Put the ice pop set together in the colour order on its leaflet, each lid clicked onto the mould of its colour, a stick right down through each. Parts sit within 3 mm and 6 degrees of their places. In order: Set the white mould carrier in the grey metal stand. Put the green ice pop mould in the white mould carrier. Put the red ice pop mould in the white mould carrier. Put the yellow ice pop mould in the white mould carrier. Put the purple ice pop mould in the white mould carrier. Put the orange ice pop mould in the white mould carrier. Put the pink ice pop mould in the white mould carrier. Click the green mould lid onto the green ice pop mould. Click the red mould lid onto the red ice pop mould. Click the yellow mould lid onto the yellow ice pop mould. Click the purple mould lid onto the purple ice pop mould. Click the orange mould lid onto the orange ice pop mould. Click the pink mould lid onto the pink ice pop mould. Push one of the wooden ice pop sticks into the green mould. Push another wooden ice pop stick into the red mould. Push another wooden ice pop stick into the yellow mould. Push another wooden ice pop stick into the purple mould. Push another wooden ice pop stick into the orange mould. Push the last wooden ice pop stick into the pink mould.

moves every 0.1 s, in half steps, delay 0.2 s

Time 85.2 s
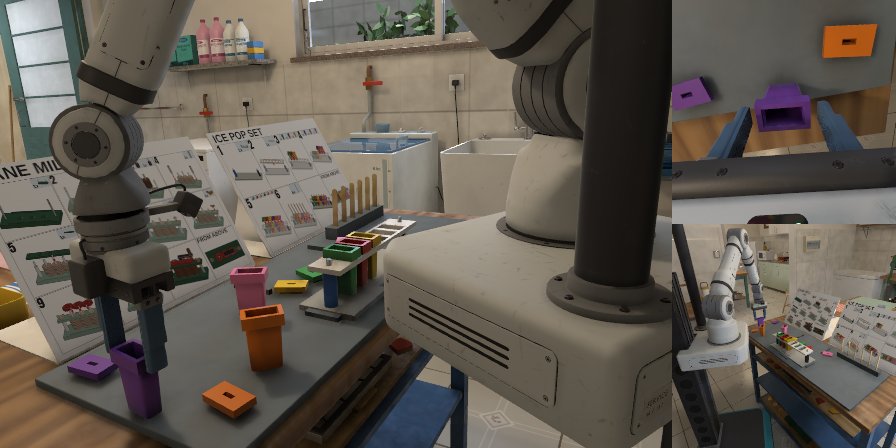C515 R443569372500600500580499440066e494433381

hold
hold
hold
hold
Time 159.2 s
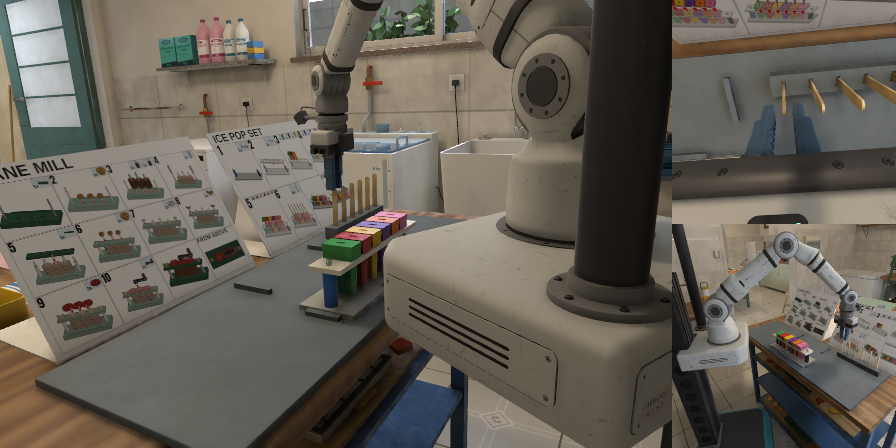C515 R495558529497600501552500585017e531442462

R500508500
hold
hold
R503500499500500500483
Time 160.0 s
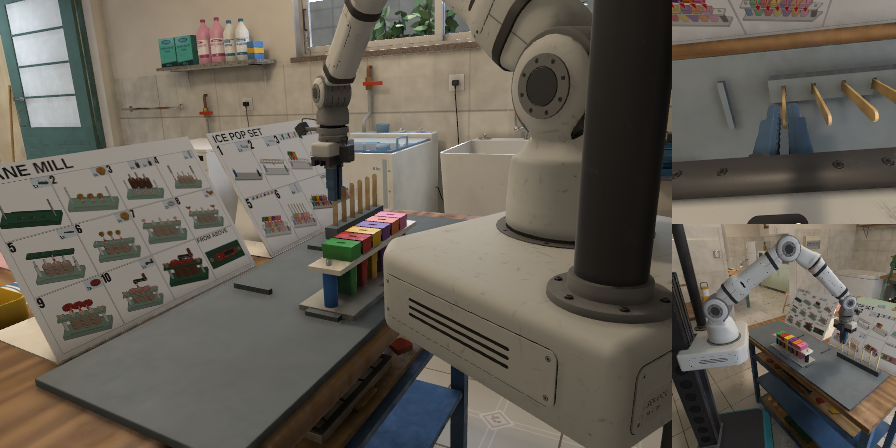C515 R495563529497600501552500585003e530445464

hold
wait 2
R500486500
R501468498
R500448494
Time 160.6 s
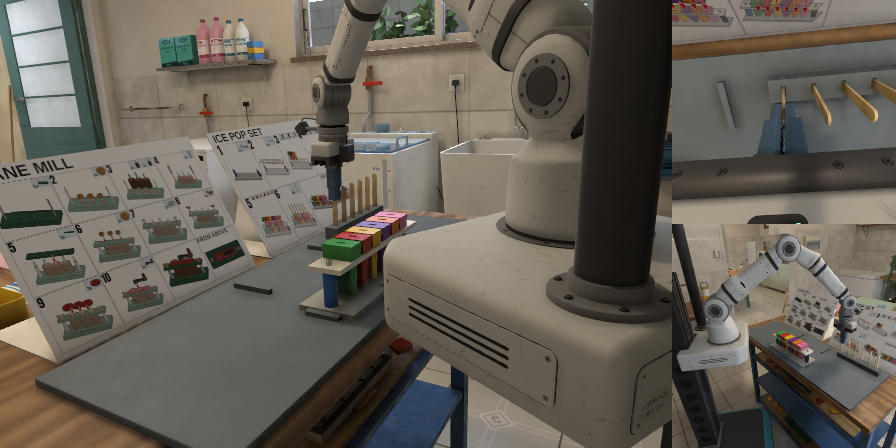C515 R495563529497600501552500585002e530445464

R501434481
R501434451
R501444423498500499500
R502456406
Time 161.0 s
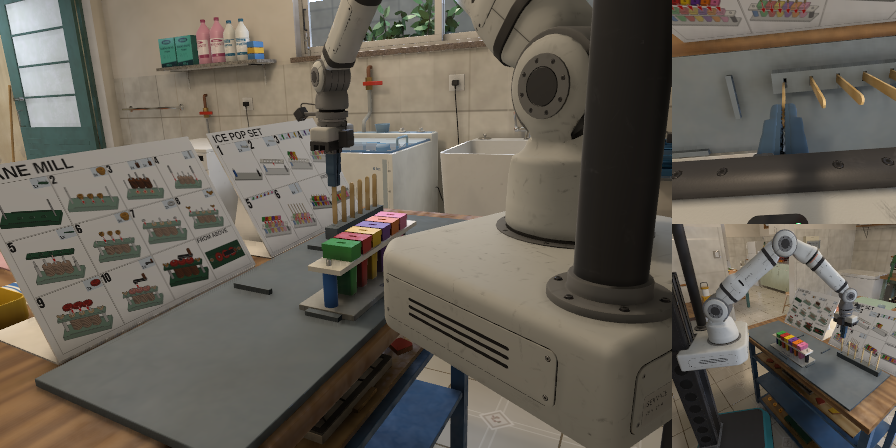C515 R495553527497600502552500585002e532439460

R504464400
R503470398
R504474396
R502478393498498499500
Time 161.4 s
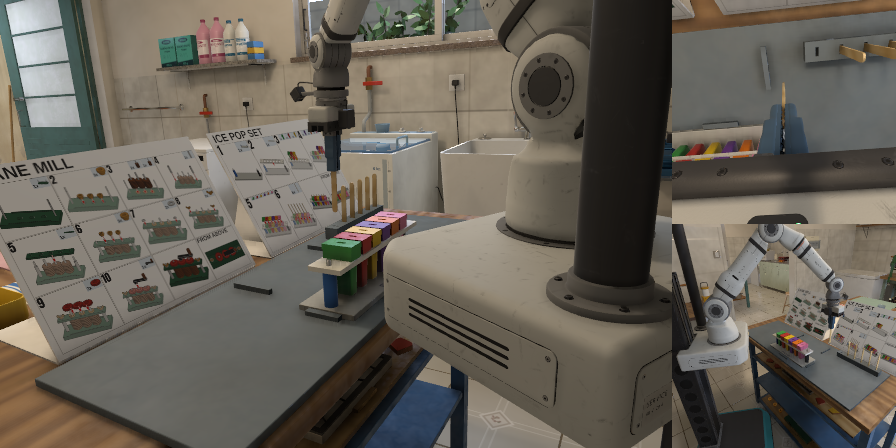C515 R496542508498600501552500585002e534425445

R502480393
R504482394498500499500
R504482394
R502484393498500499500
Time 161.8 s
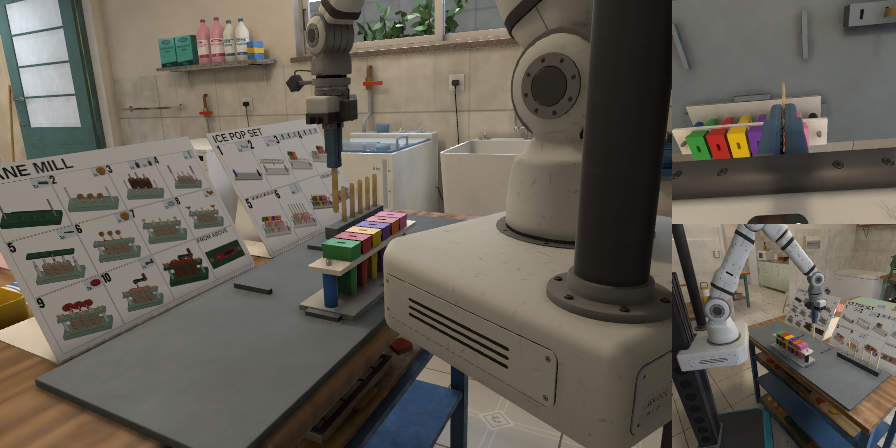C515 R497537486498600501552500586002e538415430

R502488393
R502490393496500498500
R503492398
R501494412
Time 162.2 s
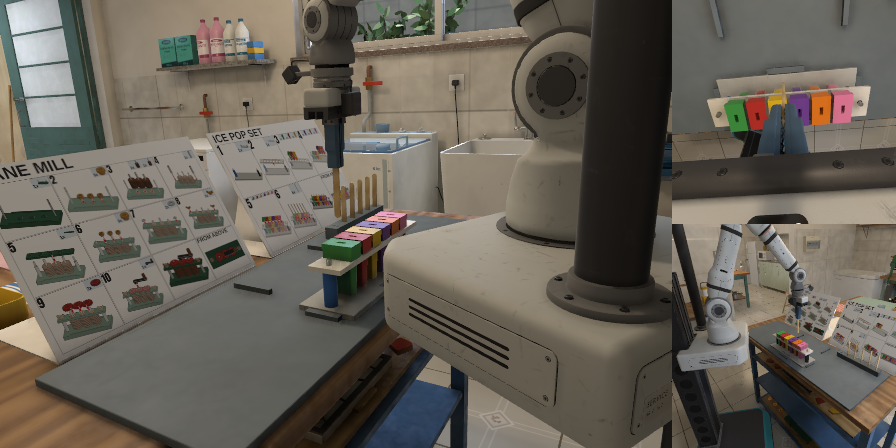C515 R498534463499600501552500586002e543408415

R501498427
R501502451498500499500
R499506471
R498504488
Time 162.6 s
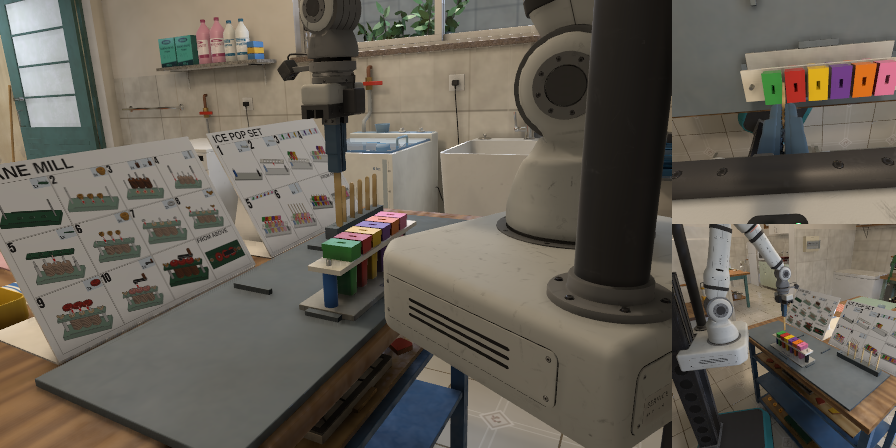C515 R499533443499600500552500586002e548405405

hold
hold
R500512500
R503526499
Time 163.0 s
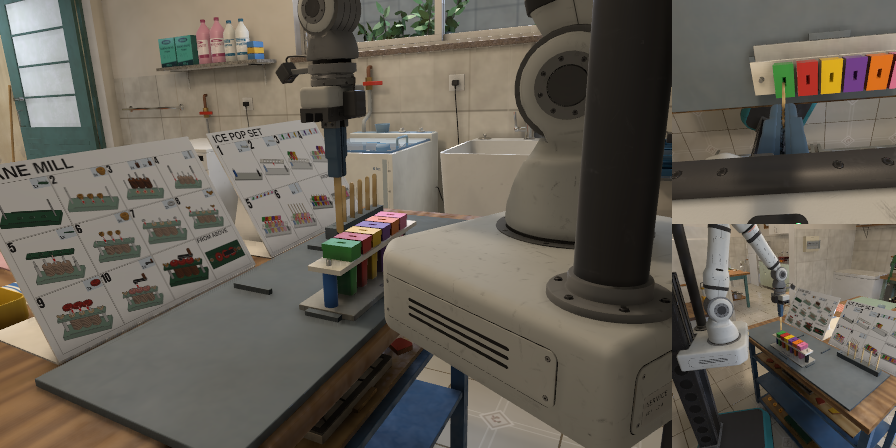C515 R499534439500600500552500586002e549405403

R500540500
R500550500
R500556500
R500556500
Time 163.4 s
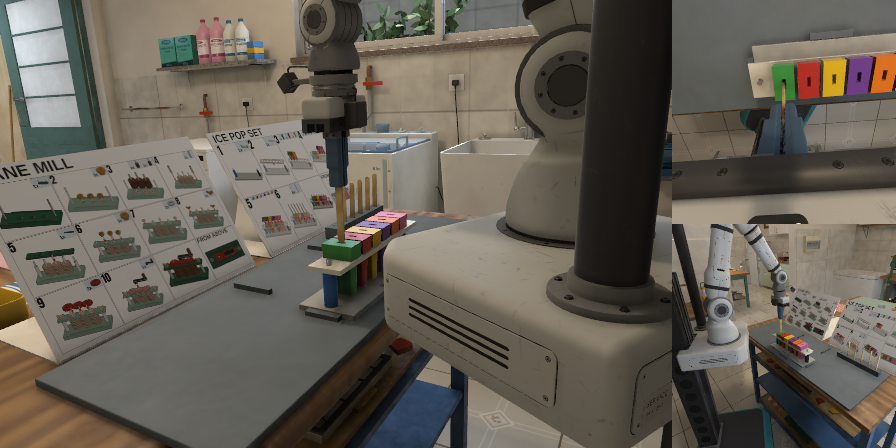C515 R499539439500600500552500586002e545406406

R500552500
R500546500
R500536500
R501528498
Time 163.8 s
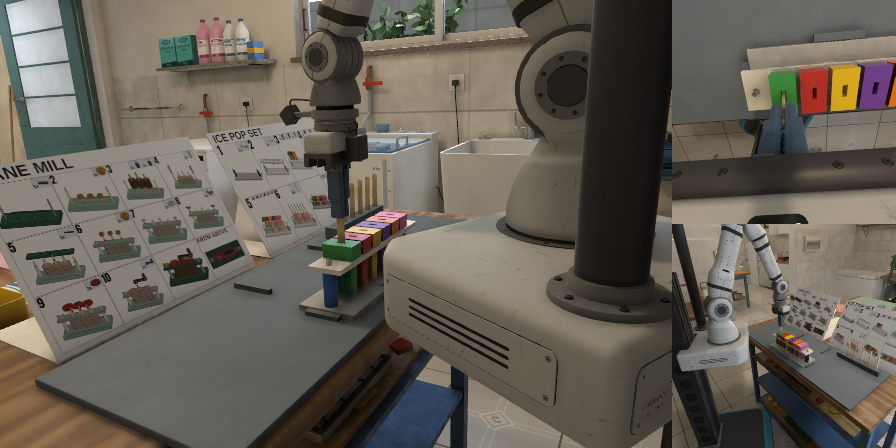C515 R499551439500600500552500586002e535410414

R501518498
R500510500
R500504500
hold
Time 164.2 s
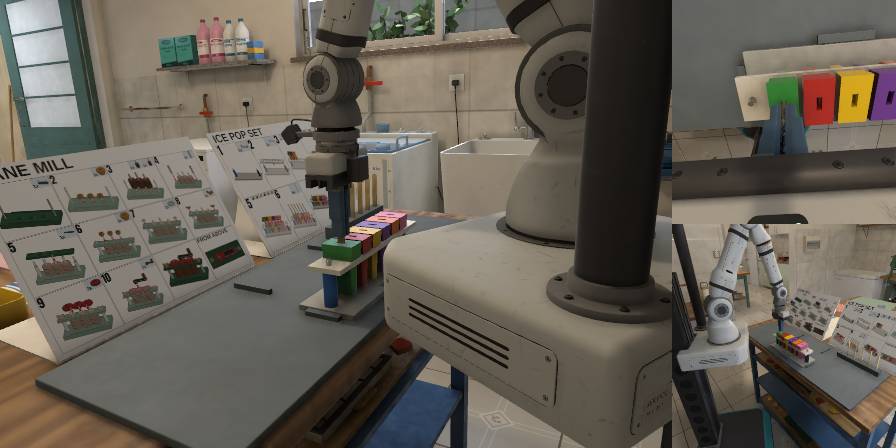C515 R499557439500600500552500586002e530413418

R500502500
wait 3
R500500500501500498515
hold
R500500500500500500500
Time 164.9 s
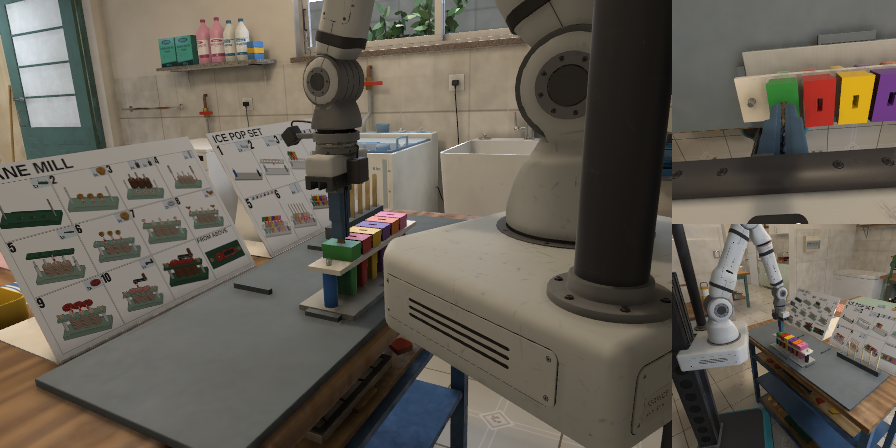C515 R499558439500600500552500586002e529414418

hold
hold
hold
hold
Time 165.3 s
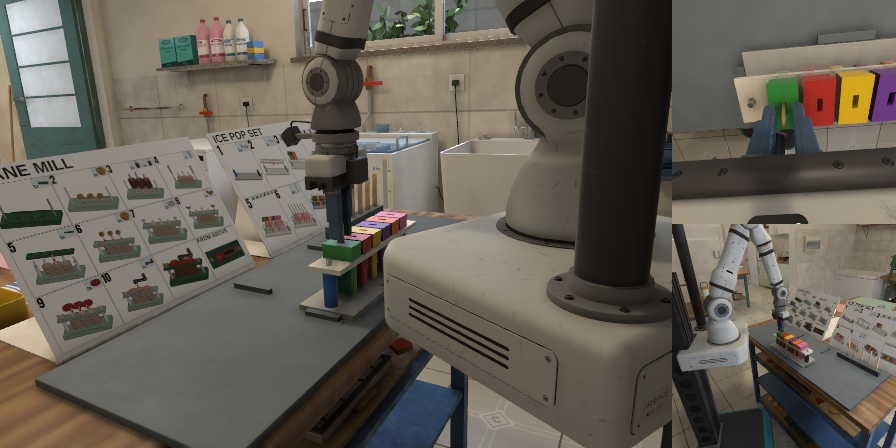C515 R499558439500600500552500585017e529414418

hold
R500486500
R501468503
R502446520
R502434544
R500442574
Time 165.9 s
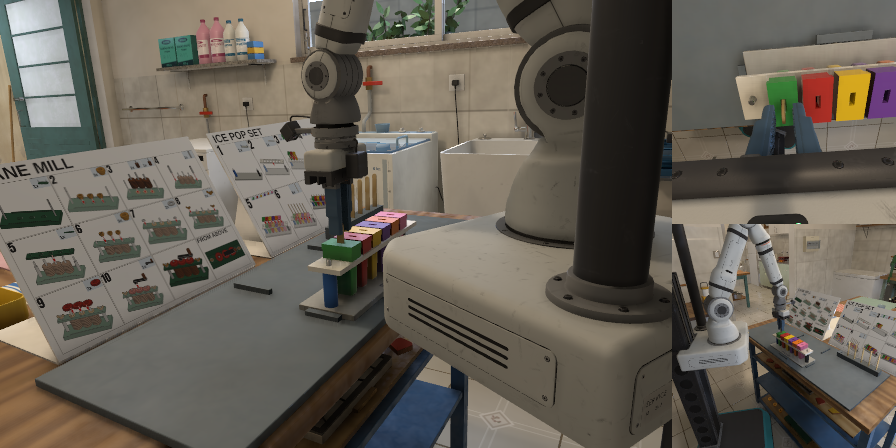C515 R499554440500600500552500586017e532412416

R502460596
R501478608
R502490611
R502496611
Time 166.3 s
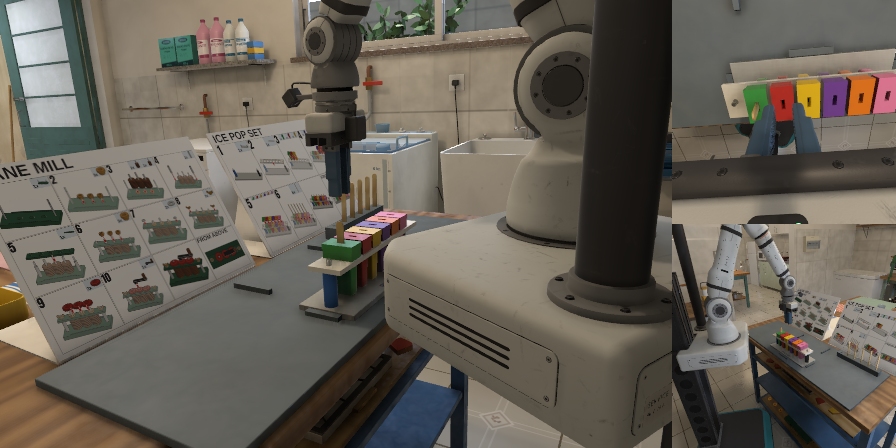C515 R499543454500600500552500586017e540410416

R502500611
R502506613
R502510613
R502512611
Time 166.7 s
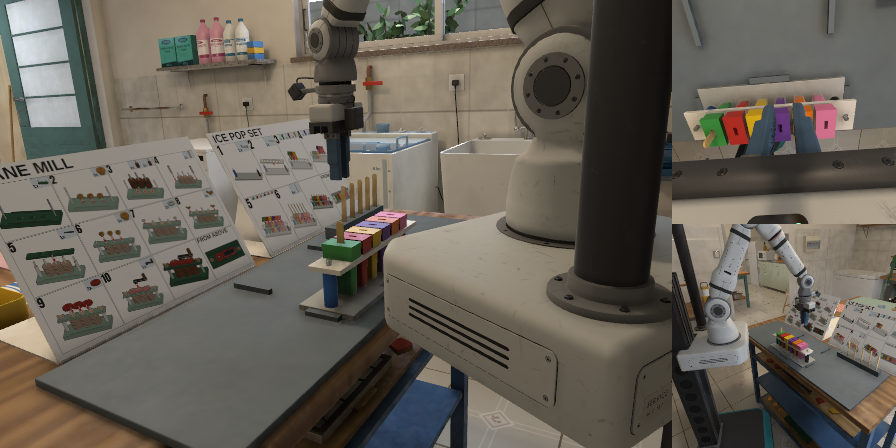C515 R499541478500600499552501586017e538414428

R502514611
R501516610
R501518608
R502522607
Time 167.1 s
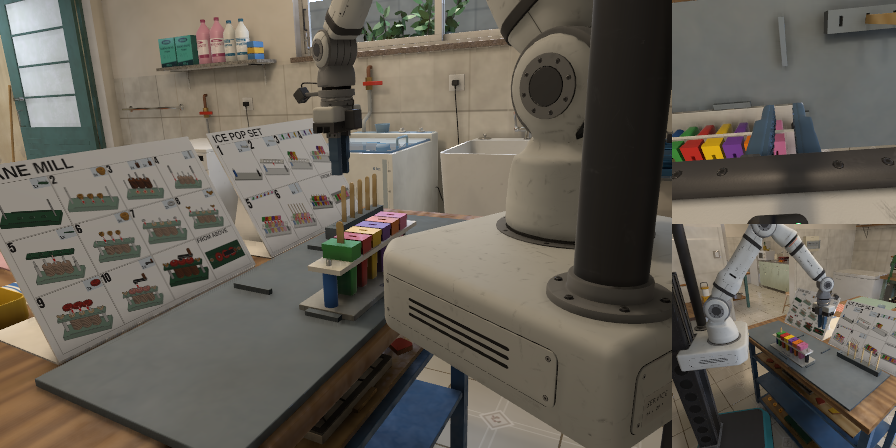C515 R500543502500600499552501586017e535423443

R503524605
R501524593
R500522574
R500518548
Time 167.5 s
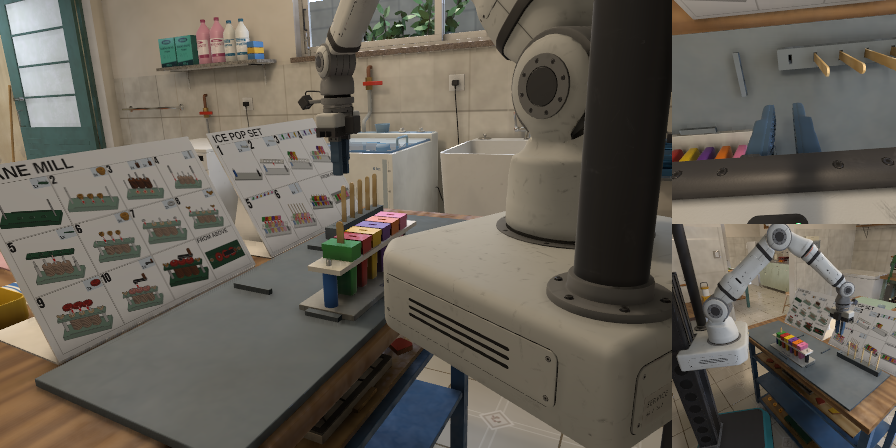C515 R500548526500600499552501586017e534436458

R500514526
R500508511
hold
hold
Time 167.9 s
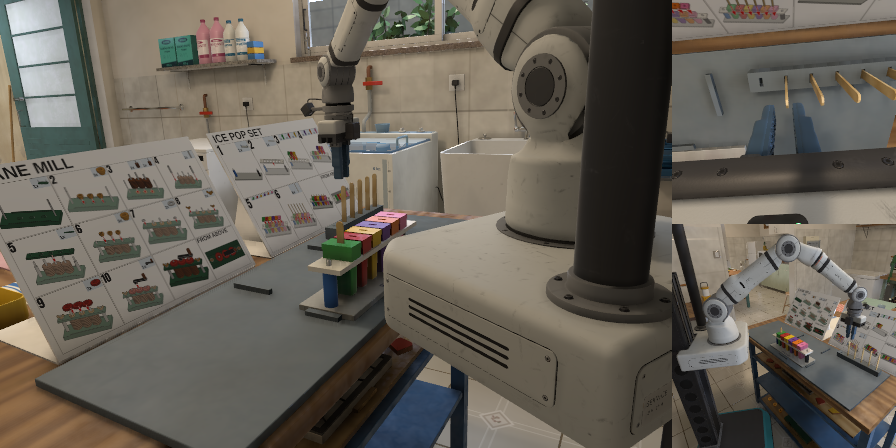C515 R500552537500600499552501586017e533445466

hold
R501512498501500503500
R503526497502502505500
R503538497503502503500
R503540499502500501500
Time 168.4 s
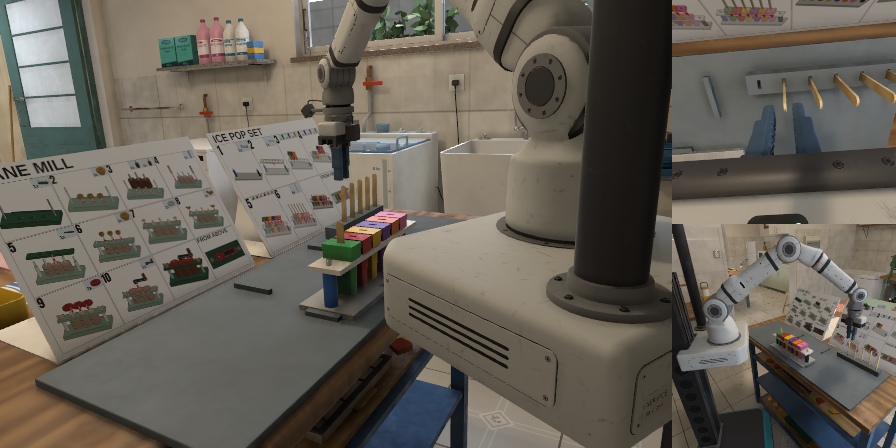C515 R500553538499600500552500586017e533445466

R500532500
R499520502
R500508500
hold
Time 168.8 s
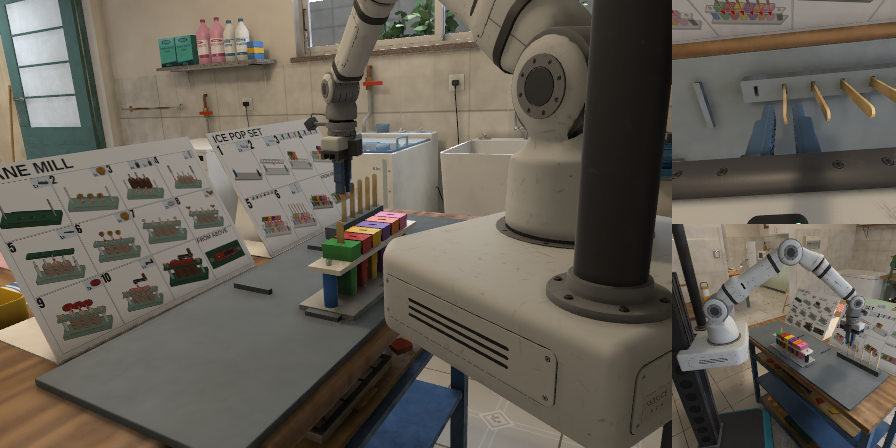C515 R500561537498600501552500585017e533448468

R501500498500500500483
hold
hold
R500498500
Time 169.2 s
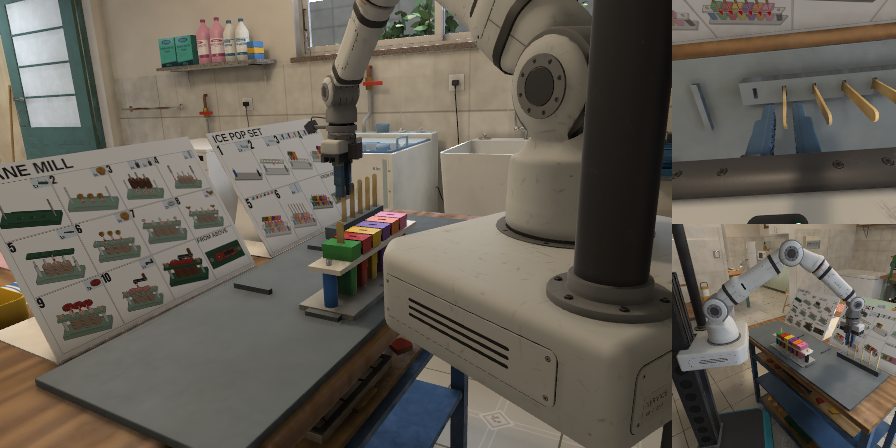C515 R500563537498600501552500585014e533449468

hold
hold
hold
hold
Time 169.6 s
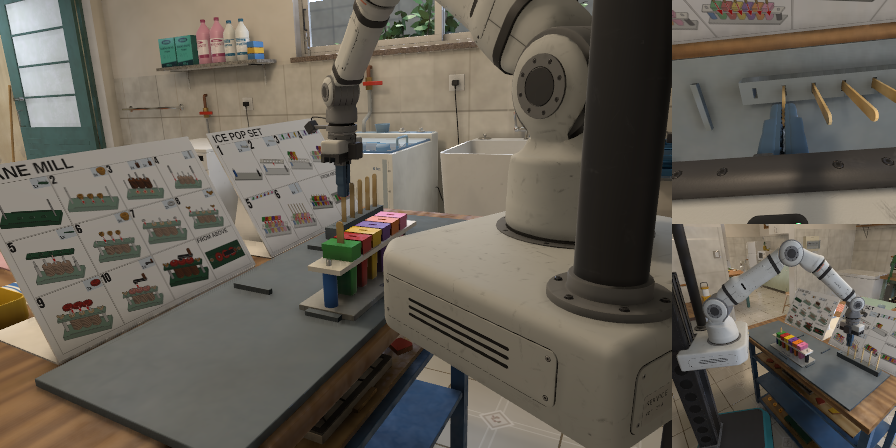C515 R500563537498600501552500585002e533449468

R500486500
R499468497
R501446492
R501434481
R501434451
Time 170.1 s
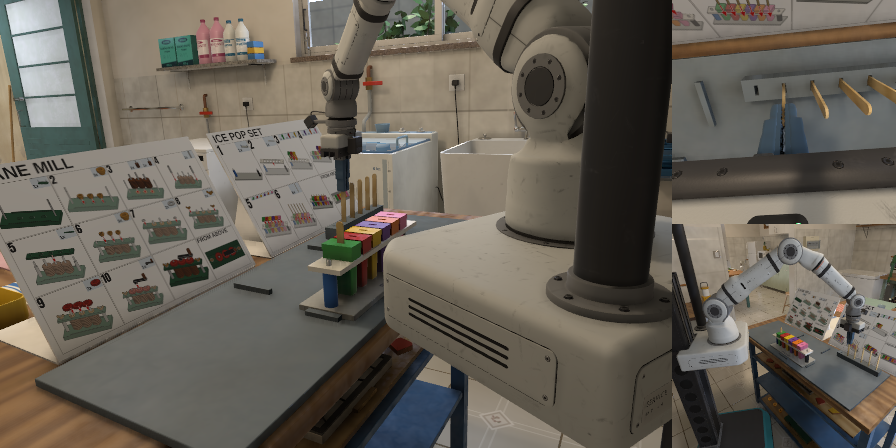C515 R500558537498600501552500585002e533447467

R501444423
R502456404498500499500
R505464398
R503470398
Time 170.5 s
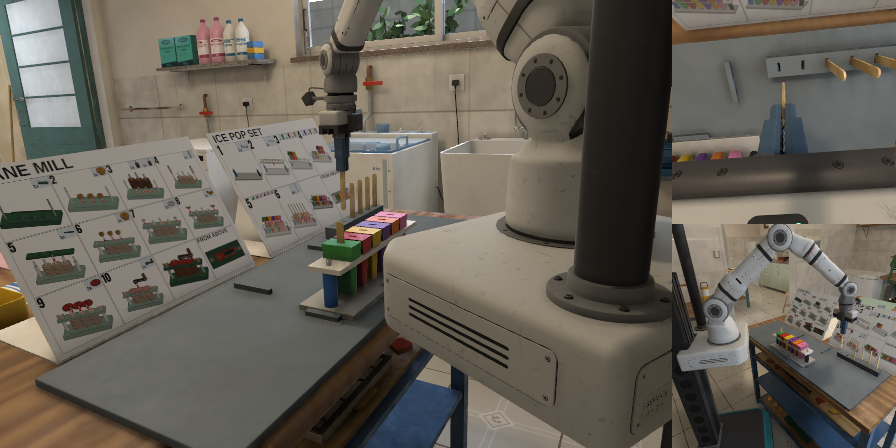C515 R501545525498600502552500585002e535435457

R504474396
R502478393
R502480393498500499500
R502482393
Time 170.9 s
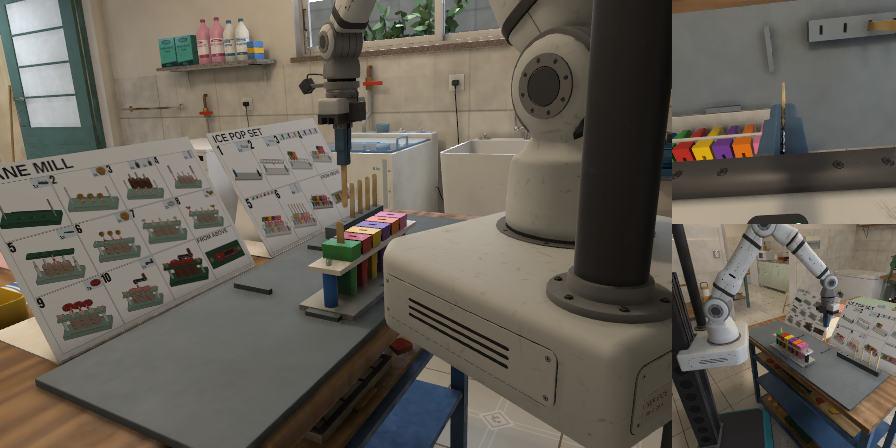C515 R501539503498600501552500585002e538422442

R502484393
R502484393498498499500
R502486393
R502490395498500499500
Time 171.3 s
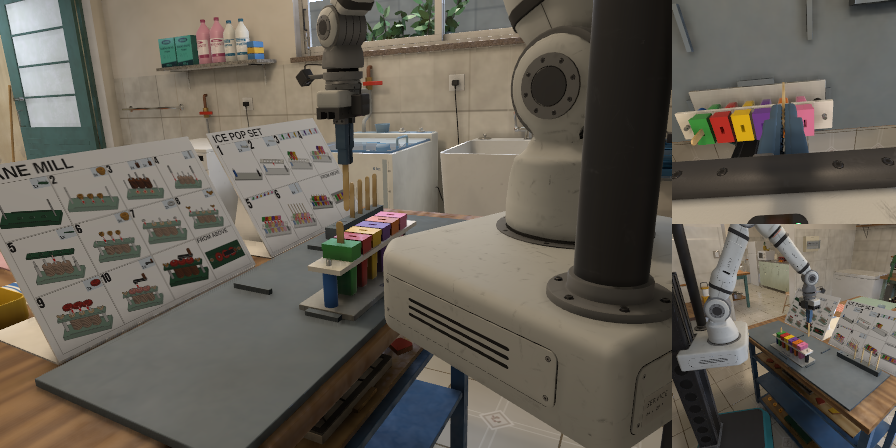C515 R502535479498600501552500585002e542413426

R503492398
R502494410
R501498427498500499500
R501504451
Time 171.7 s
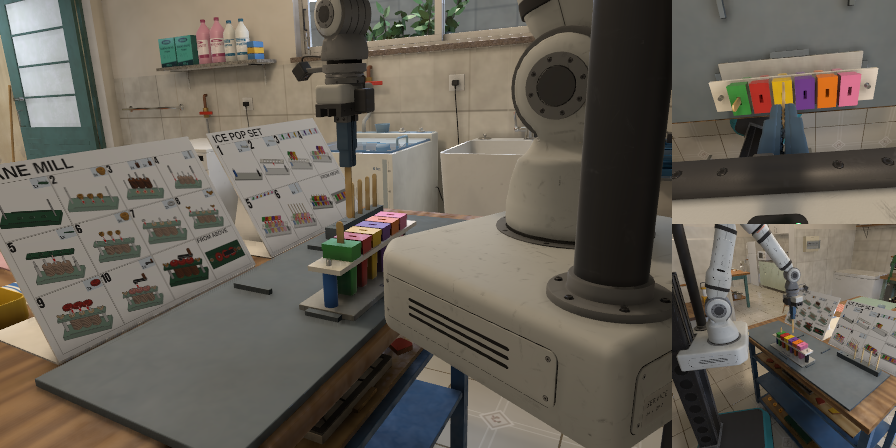C515 R503533457499600501552500586002e547407412

R501506472
R501504487498500499500
R500500496
hold
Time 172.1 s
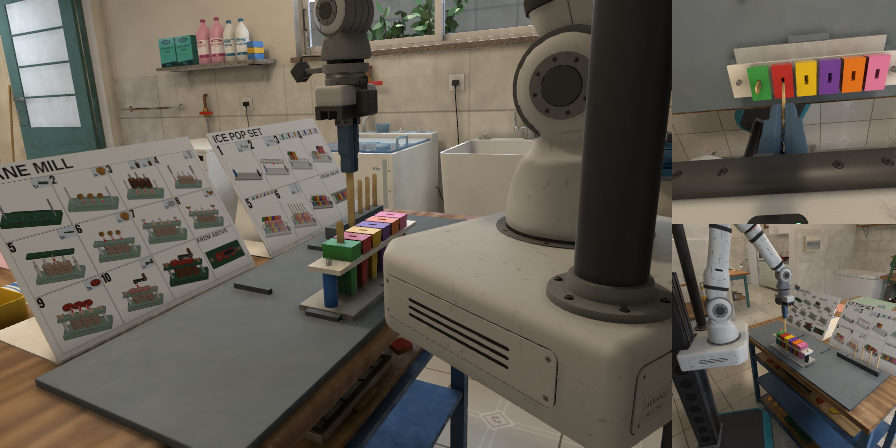C515 R503534447500600500552500586002e549405406

hold
R499512502
R498526504499500497500
R498540504
R499550502
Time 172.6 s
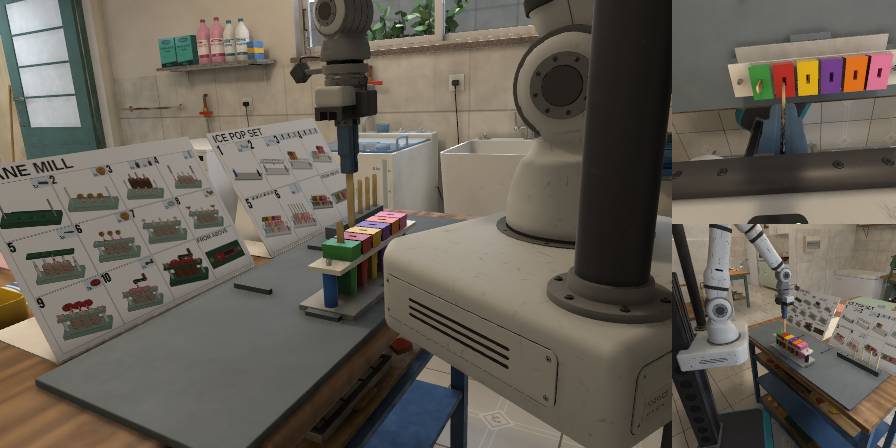C515 R503535447500600500552500586002e549406407

R503556499
R501556498
R500552500
R500546500
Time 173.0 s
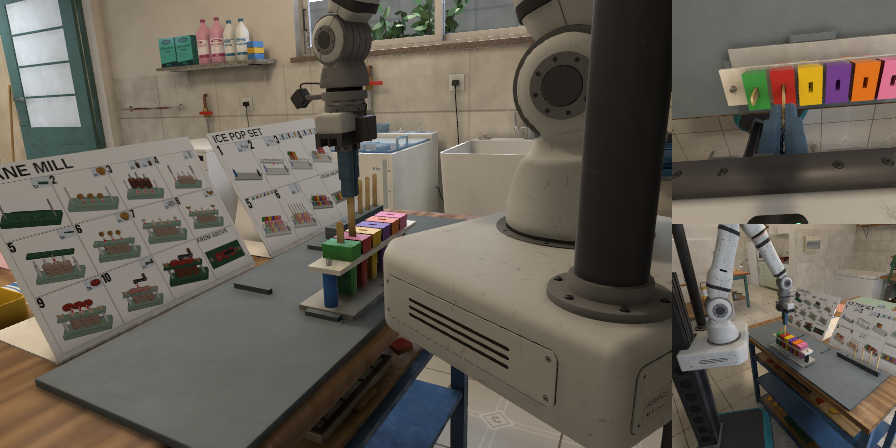C515 R503545448501600499552500586002e541409414

R500536500
R500528500
R500518500
R500510500
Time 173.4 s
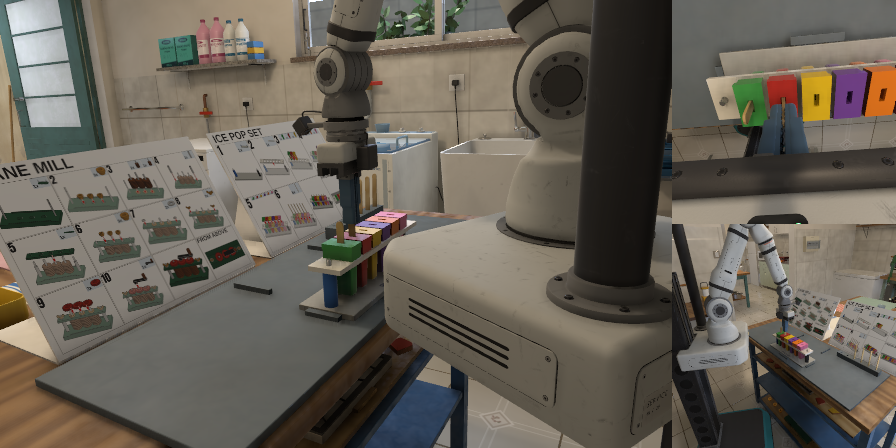C515 R503555448501600499552500585002e533413421

R501504498
hold
R500502500
hold
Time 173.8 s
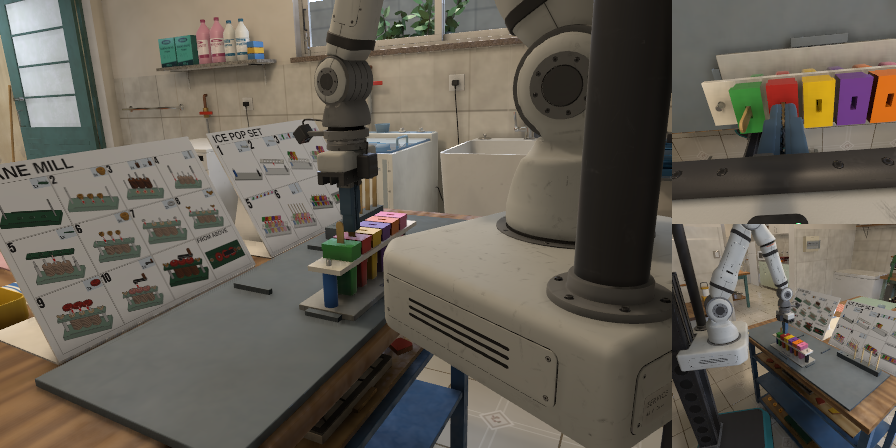C515 R503558448501600500552500585002e532414422

R500502500500500500515
hold
hold
hold
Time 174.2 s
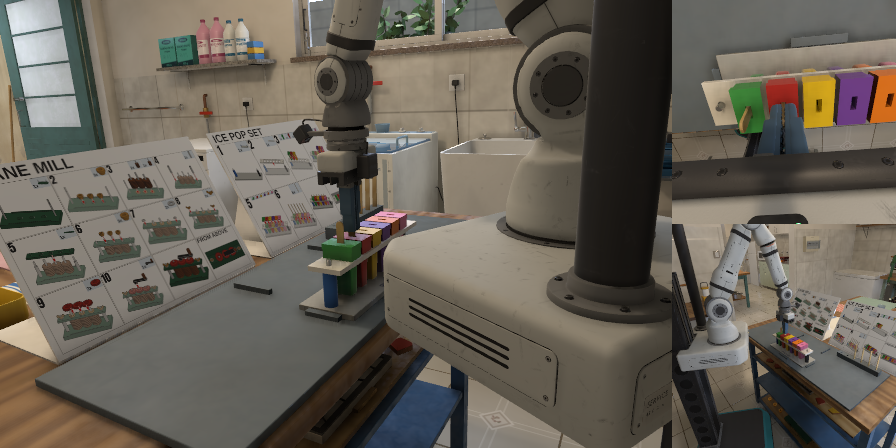C515 R503558448501600500552500585002e532414422

hold
hold
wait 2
R500484500
R501466503
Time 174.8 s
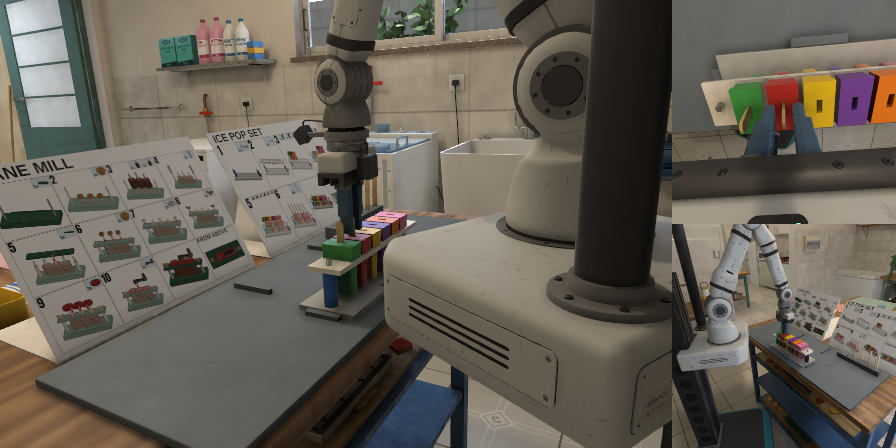C515 R503558448501600500552500585017e531414422

R502448516
R502438533
R502446565
R502464596
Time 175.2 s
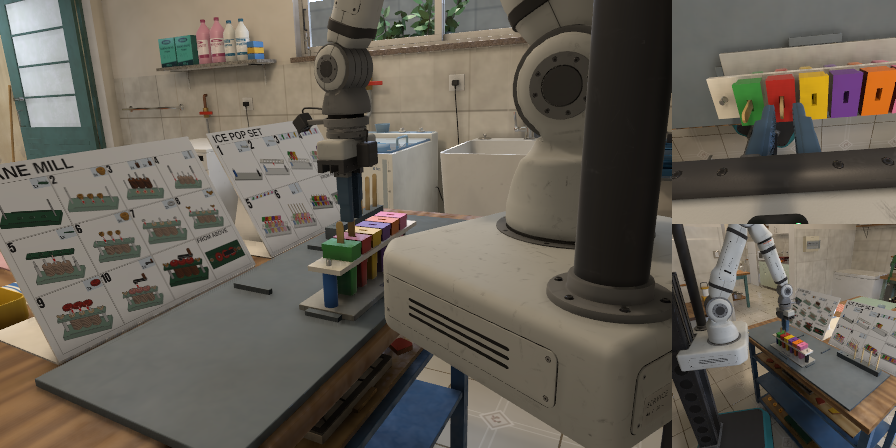C515 R503551449501600500552500586017e536411419

R502480611
R504490614
R504496612
R504502614
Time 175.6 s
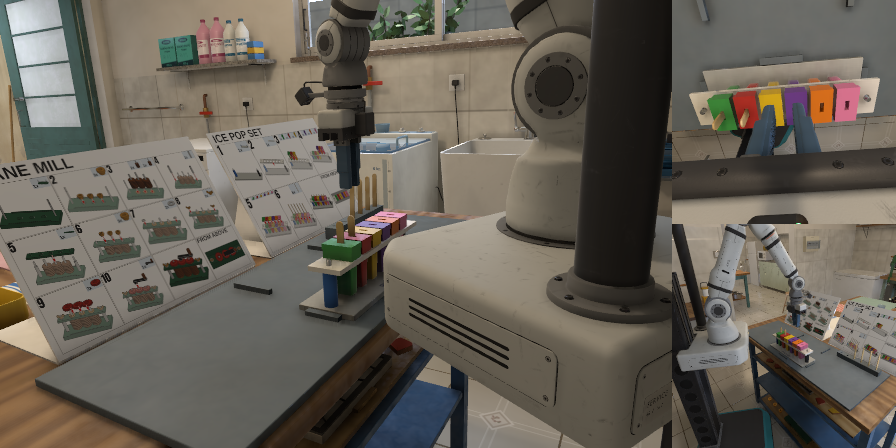C515 R504543467501600499552500586017e540411423

R502506613502500501500
R502508613
R504510612
R504512612
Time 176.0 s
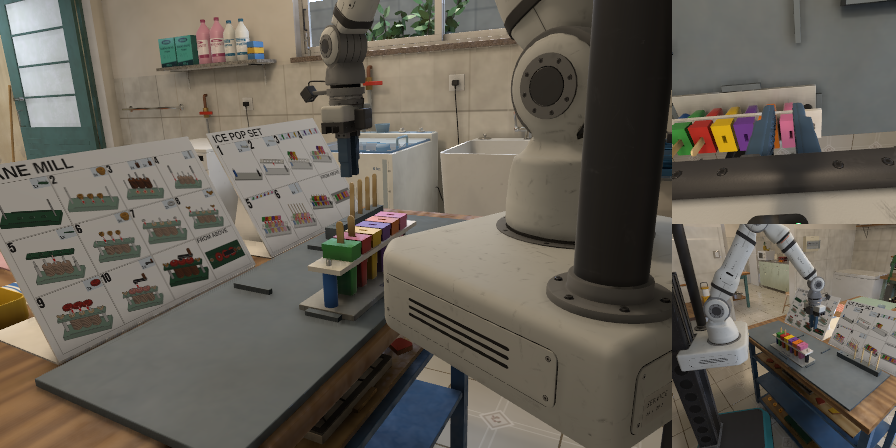C515 R504543492500600499552501586017e538418436

R502514611
R501516610
R502518611
R502522607
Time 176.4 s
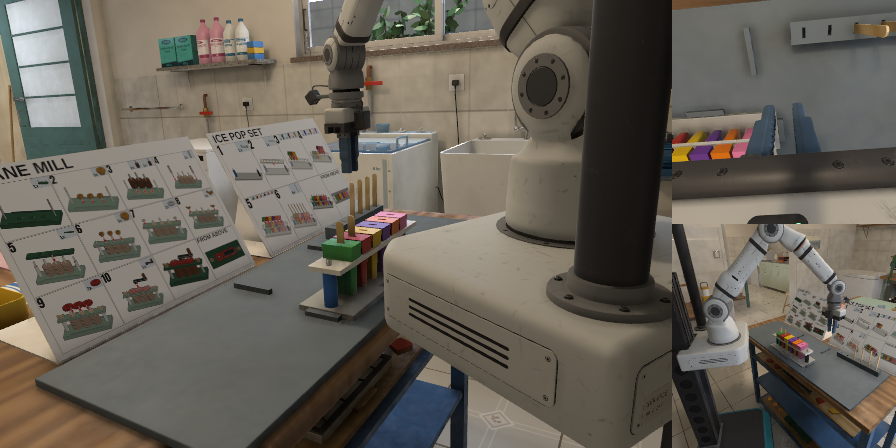C515 R504545516500600499552501586017e537428451

R503522594
R501522576
R501518550
R500514526
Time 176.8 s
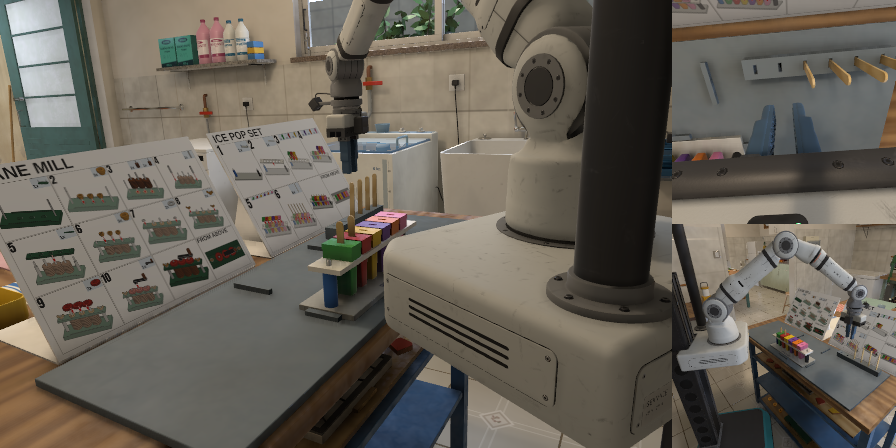C515 R505549539500600499552501586017e536443465

R500506511
hold
hold
hold
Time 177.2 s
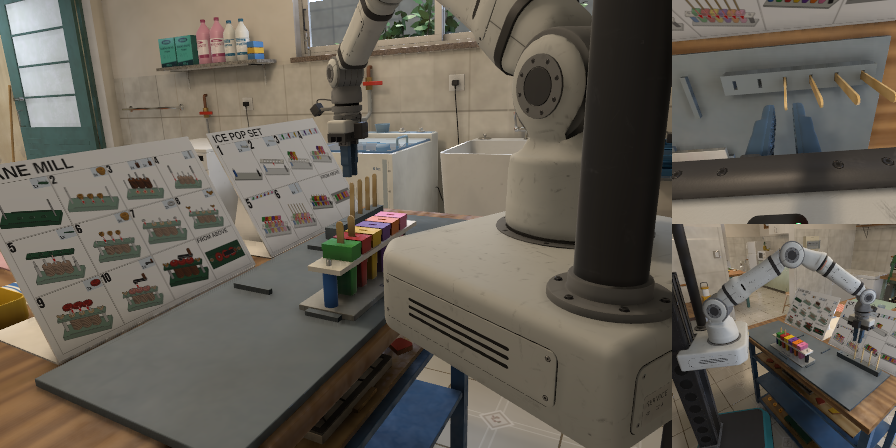C515 R505553546500600499552501586017e535450470

R503512499503502503500
R503526499504502506500
R503536499
R503540499
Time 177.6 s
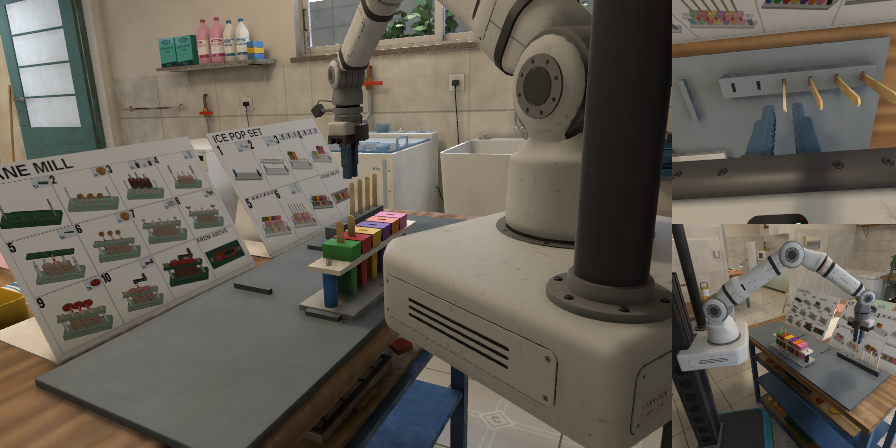C515 R505554546499600501552500585017e536450470

R501534498
R500520500
R500508500
hold
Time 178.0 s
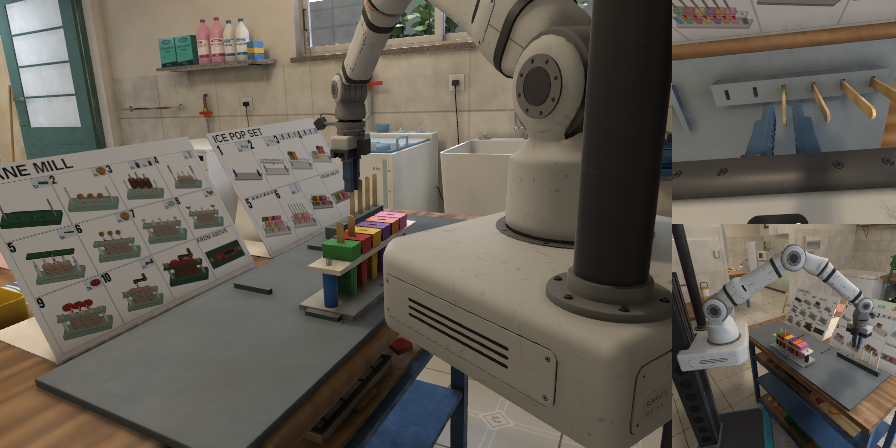C515 R505562546498600501552500585017e536453472

hold
R501500498500500500483
hold
R500498500
hold
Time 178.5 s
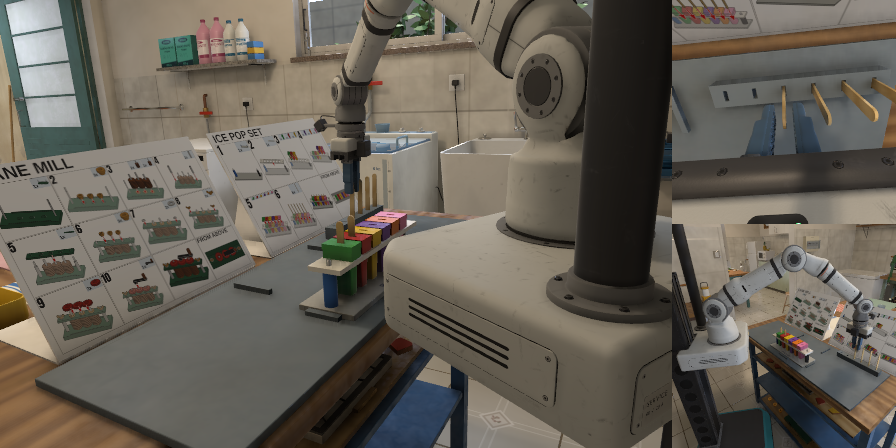C515 R505563546498600501552500585017e535453472

hold
hold
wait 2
R500486500
R501468498
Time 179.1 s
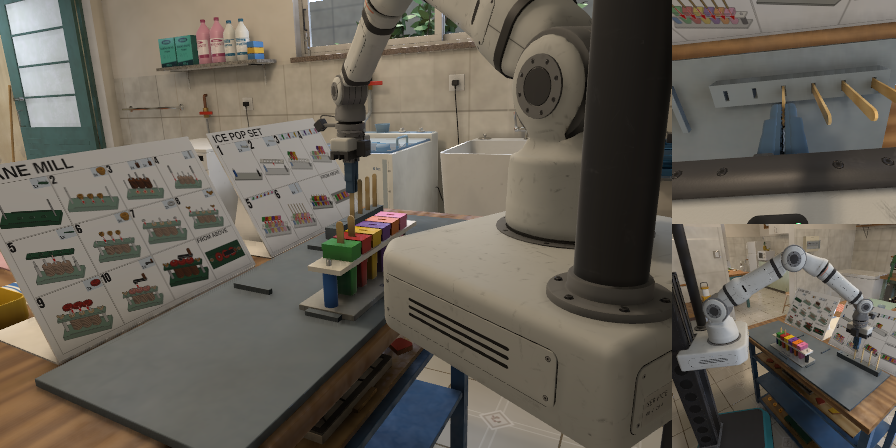C515 R505562546498600501552500585002e535453472

R501446492
R499434480
R499434450
R502444421498500499500
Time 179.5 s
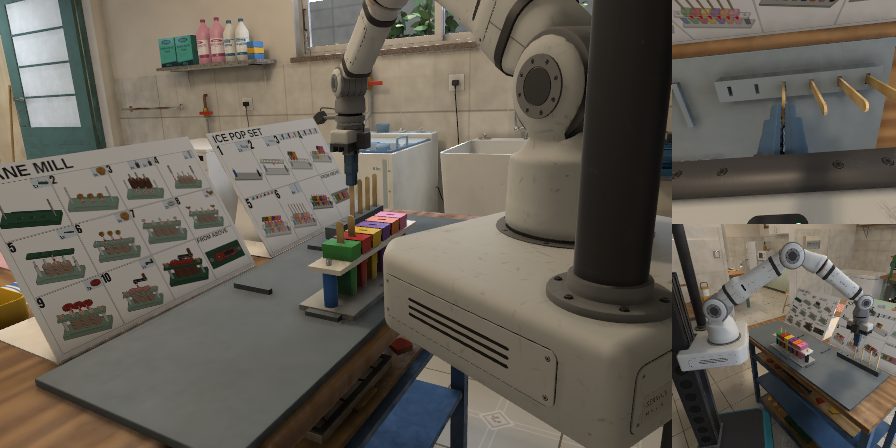C515 R506556546498600502552500585002e536449470

R502454404
R503464398
R504472396
R502474395
